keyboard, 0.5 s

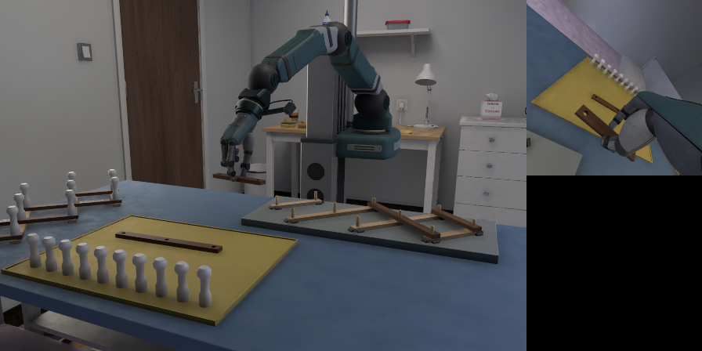R -59 219 990, 0 100 0, -61 0 -80, 7, tips 15 30 124, 16 62 125, 6 44 67. Base. Camera 1127, 0 22 98, 100 1 0

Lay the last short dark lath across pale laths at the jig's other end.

> x7 B 154 -15 -11.3
